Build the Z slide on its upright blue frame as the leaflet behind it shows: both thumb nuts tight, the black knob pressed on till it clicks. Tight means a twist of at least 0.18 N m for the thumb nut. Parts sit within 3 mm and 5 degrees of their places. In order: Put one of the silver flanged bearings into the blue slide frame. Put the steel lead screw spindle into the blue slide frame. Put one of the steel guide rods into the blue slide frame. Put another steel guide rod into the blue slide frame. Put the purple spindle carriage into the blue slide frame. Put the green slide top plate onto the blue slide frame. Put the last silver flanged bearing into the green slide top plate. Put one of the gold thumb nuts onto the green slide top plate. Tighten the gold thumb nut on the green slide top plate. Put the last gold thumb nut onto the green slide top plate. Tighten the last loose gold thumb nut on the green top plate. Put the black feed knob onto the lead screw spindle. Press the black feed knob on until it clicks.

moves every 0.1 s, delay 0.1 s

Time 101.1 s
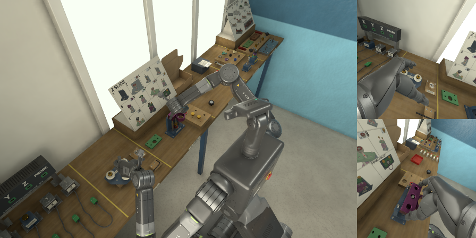C549 R490746476475595517558500581062t515496624i515602625m507545563r490543556l478541551e556673470 L436736390504564576600500495096t515512623i521394624m504394625r487393622l472396602e469751288

R501504500
R501505499
R501498500500500500500
hold
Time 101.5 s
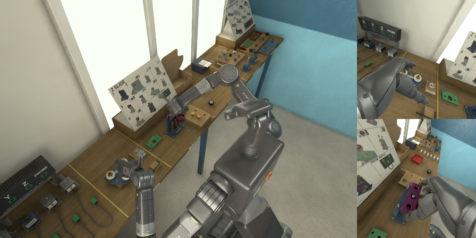C549 R490747476475595518558500581062t515496624i515602625m507545563r490543556l478541551e556674470 L436736390504564577600500495096t515512623i521394624m504394625r487393622l472396602e469751288

hold
hold
hold
hold
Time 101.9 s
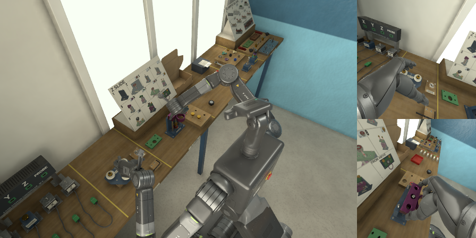C549 R490747476475595518558500581062t515496624i515602625m507545563r490543556l478541551e556673470 L436736390504564576600500495096t515512623i521394624m504394625r487393622l472396602e469751288

R502496500
R502494500
hold
hold
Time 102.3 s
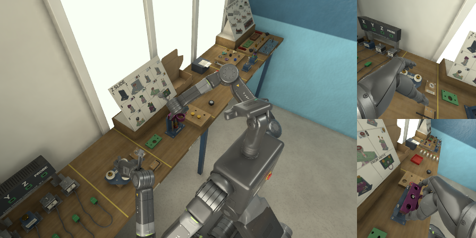C549 R490746476475595518558500581062t515496624i515602625m507545563r490543556l478541551e556673470 L436736390504564576600500495096t515512623i521394624m504394625r487393622l472396602e469751288

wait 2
R501499500500501501500
R501501500
R501503500500501501500
R501504500
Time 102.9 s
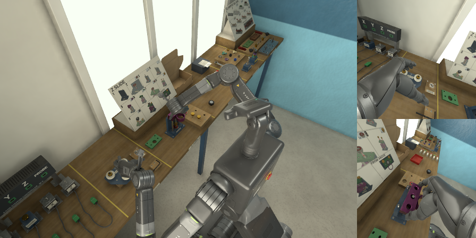C549 R490746476474595518559501581062t515496624i515602625m507545563r490543556l478541551e556673470 L436736390504564576600500495096t515512623i521394624m504394625r487393622l472396602e469751288

R501504500
R502506500
R501498500
hold
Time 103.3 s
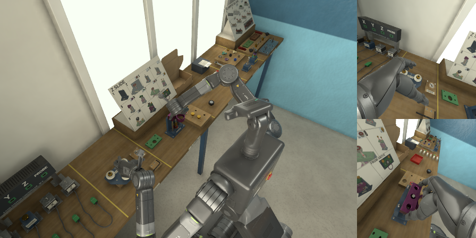C549 R490747476474595519559500580062t516496624i515602625m507545563r490543556l478541551e556674470 L436736390504564577600500495096t515512623i521394624m504394625r487393622l472396602e469751288

hold
hold
R502499500
hold
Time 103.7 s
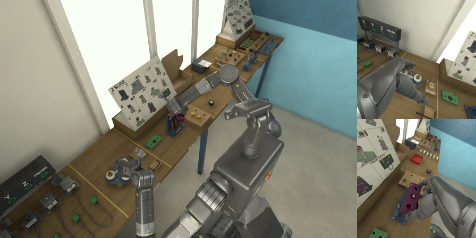C549 R490746476474595518559500581062t516496624i515602625m507545563r490543556l478541551e556674470 L436736390504564576600500495096t515512623i521394624m504394625r487393622l472396602e469751288

R502497501
R501495501
R501494500
hold
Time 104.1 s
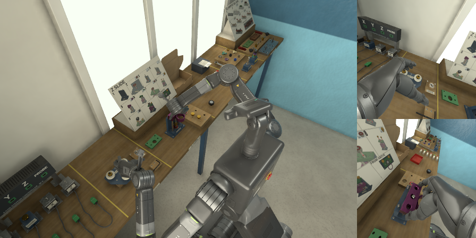C549 R490746476474595518559501581062t516496624i515602625m507545563r490543556l478541551e556673470 L436736390504564576600500495096t515512623i521394624m504394625r487393622l472396602e469751288

hold
hold
hold
R503499500
R504500499501500501500
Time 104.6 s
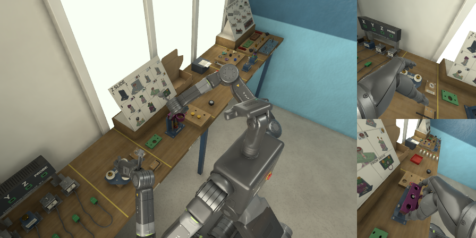C549 R490745476474595518559501581062t516496624i515602625m507545563r490543556l478541551e556673470 L436736390504564577600500495096t515512623i521394624m504394625r487393622l472396602e469751288

R504501499
R503503499
R502504499
R502505499
